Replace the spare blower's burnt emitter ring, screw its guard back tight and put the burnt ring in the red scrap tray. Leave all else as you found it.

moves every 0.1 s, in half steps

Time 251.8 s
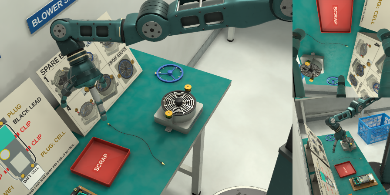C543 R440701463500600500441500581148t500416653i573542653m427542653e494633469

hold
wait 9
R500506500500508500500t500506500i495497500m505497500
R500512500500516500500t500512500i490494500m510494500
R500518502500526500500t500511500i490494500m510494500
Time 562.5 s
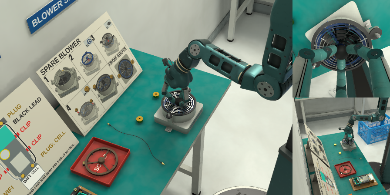C543 R511742502500600500600500499022t500481652i517510652m483510652e578681457

R500506500m515490492
Rm515490492
R500500500m515490492
Rm515490492
Rm515490492
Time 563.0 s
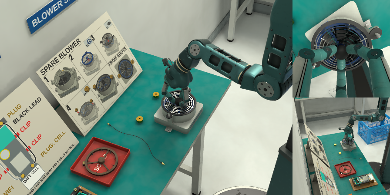C543 R511742502500600500600500499022t500481652i517510652m483510652e578682457

Rm515490492
Ri485492493m515490492
Ri485492493m515490492
Rt500507497i492496496m508494496
Rt500501500i499500500m501499500
Rt500499500i501500500m499500500
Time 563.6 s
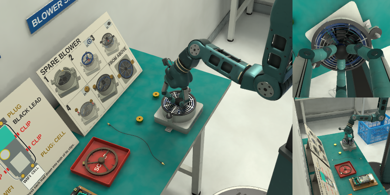C543 R511742502500600500600500499025t500480652i518511652m482510652e578681457

Rt500499500i501501500m499501500
Rt500498500i502501500m498501500
Rt500498500m498501500
Rt500493500i505503500m494503500
Rt500492500i505503500m493504500
Rt500492500i506503500
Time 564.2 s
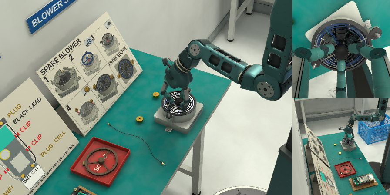C543 R511742502500600500600500499036t500473652i522513652m477513652e578681457

Rm495503500
Ri502501501m498501501
Rt500504499i495497499m505497499
Rt500510497i488493496m512493496
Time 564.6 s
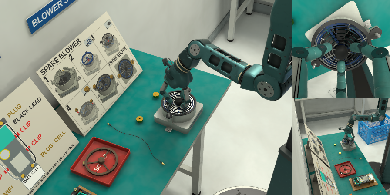C543 R511742502500600500600500499038t500471651i523513652m477514652e578681457

Rt500514496i483490493m517490493
Rt500511496
R500494500t500493503i508505503m492505503
R500482500t500491504i510506504m490506504
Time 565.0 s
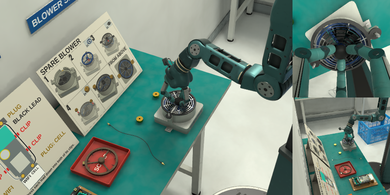C543 R511741502500600500600500499030t500476651i519511651m480511651e578681457

R496468504t500491504i511506504m489506504
R488458512t500498501i504502501m497502501
R476460526i499500500
R466476540t500502499i498499499m502499499
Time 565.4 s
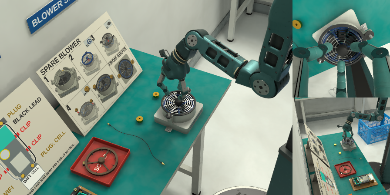C543 R508733505500600500600500499042t500471653i526515653m474515653e575681460

R462492548
R460500550m501499500
R460506550
R460508550
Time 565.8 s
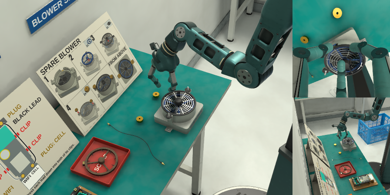C543 R499734516500600500600500500040t500472653i525514653m475514653e565680469

R462512548
R464520548
R466530544
R472542536
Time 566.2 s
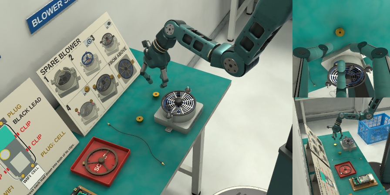C543 R492738525500600500600500499040t500472653i525514652m475514653e557677478

R480552526
R488560516
R494558508
R498546502
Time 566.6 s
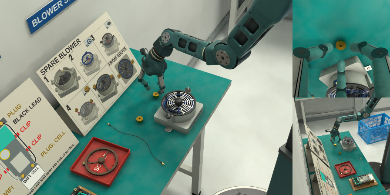C543 R489751529500600500600500499040t500472653i525514652m476514653e551673484

R500528500
hold
R500502500
hold
hold
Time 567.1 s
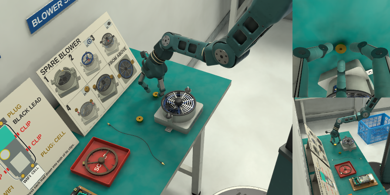C543 R489754529500600500600500499040t500472653i525514652m476514653e550673485

R500502500
R500504498
R500508498
R500510498
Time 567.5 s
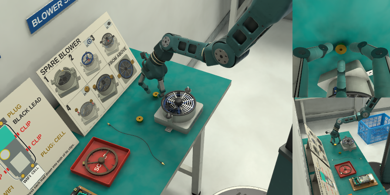C543 R489755529500600500600500499040t500472653i525514652m476514653e550673485

R500510500
R500510500
R500510500
R498510500
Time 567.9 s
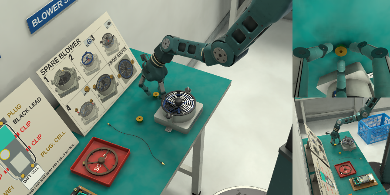C543 R489757529500600500600500499040t500472653i525514652m476514653e549672486

R500510500
R500512500
R500510500
R498506500
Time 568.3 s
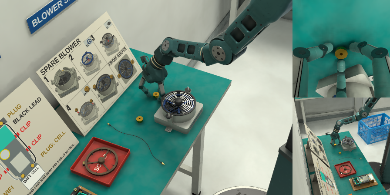C543 R489759529500600500600500499040t500472653i525514652m476514653e548671487

R498504500
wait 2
Rt500501500i499499500m501499500
Rt500505500i496497500m504497500
Rt500505500
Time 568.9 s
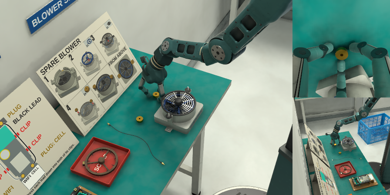C543 R489760529500600500600500499037t500473653i523513653m477513653e548671487

Rt500505500i496497500m505497500
Rt500505500i496497500m505497500
Rt500505500i496497500m505497500
Rt500505500i495497500m505497500
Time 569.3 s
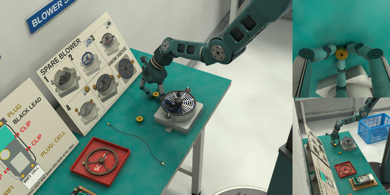C543 R489760529500600500600500499024t500480653i518511653m482510653e548671487

Rt500505500i498499500m501500500
Rt500504498i495497497m505497497
Rt500508496i489494494m511493494
Rt500512493i483490490m517490490
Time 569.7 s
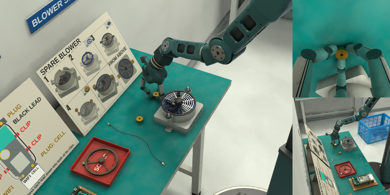C543 R489760529500600500600500499021t500482653i517510652m483510652e548671487

Rt500513494m517490491
Rt500512494
hold
hold
R500488498500498500500
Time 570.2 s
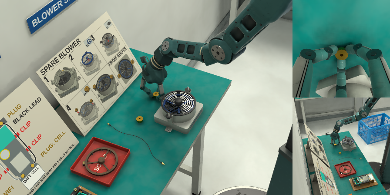C543 R489760529500600500600500499020t500483652i516509652m484509652e548671487

R498474498
R500460498500496500500
R502448500500494500500
R506444500500488500500
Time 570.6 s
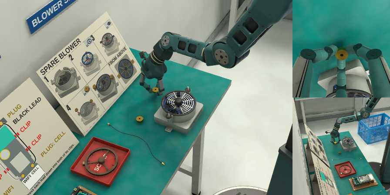C543 R489752528499600500600501503020t500483652i516509652m484509652e551673484

R508444496500482500500
R514446494500476500500
R520450492500470498500
R524458492498468498500
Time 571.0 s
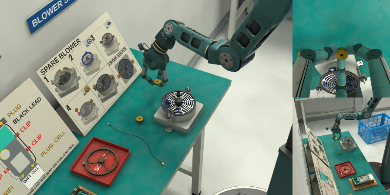C543 R492740527499600501598500520020t500483652i516509652m484509652e554675482

R526466490498466500500
R532476488498466500500
R540486488500466498500
R546490486500466498500
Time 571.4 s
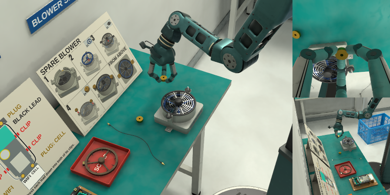C543 R499735525499600501590500544020t500483652i516509652m484509652e557676482

R550490484500468500500
R552492484498468500500
R552494486498466498500
R550498486500466498500
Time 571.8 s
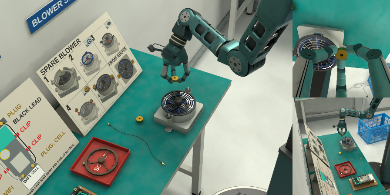C543 R510733521499600500576500564020t500483652i516509652m484509652e562678479

R546500486500466500500
R540506488498468498500
R532512490498468498500
R522516494500474498500
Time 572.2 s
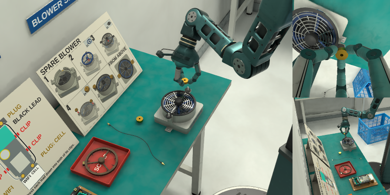C543 R518734519499600500558501581020t500483652i516509652m484509652e564678478

R516514496500480500500
R508508496
hold
R500500500500500498500
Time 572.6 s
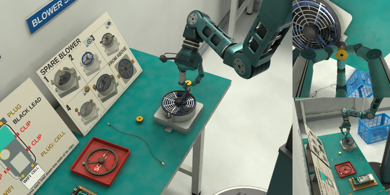C543 R521736518499600500551501586020t500483652i516509652m484509652e565679477

hold
hold
hold
hold
R500502502
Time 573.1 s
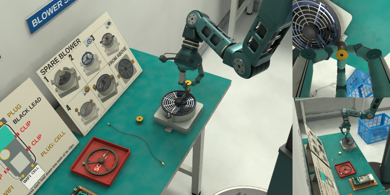C543 R521736518500600500551500586020t500483652i516509652m484509652e565678478

R500504502
R500504500
R500504500
R500504498
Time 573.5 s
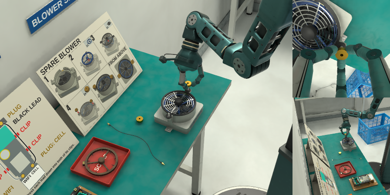C543 R521737518500600500551500586020t500483652i516509652m484509652e565678478

R500504500
R500504498
R500504500
R500504500
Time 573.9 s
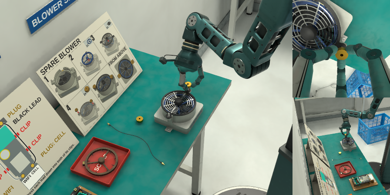C543 R521738518500600500551500586020t500483652i516509652m484509652e565678478

R500504500
R500504500
R500506500
hold
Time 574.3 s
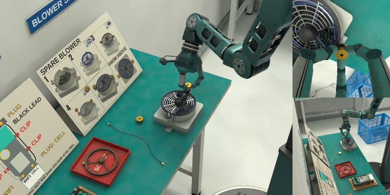C543 R521739518500600500551500586020t500483652i516509652m484509652e565678478

R500504500
R500504500
R500504500i484492492m517492491
R500504500
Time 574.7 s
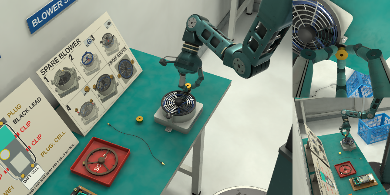C543 R521740518500600500551500586020t500483652i516510652m484509652e565678478

R500504500
R500504500
R500504500
R500504500
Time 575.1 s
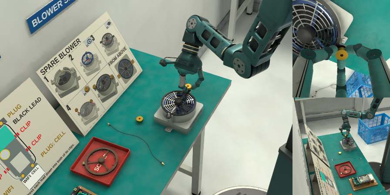C543 R521741518500600500551500586020t500483652i516509652m484509652e564678478

hold
R500500500
hold
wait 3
Ri484492492m517492491
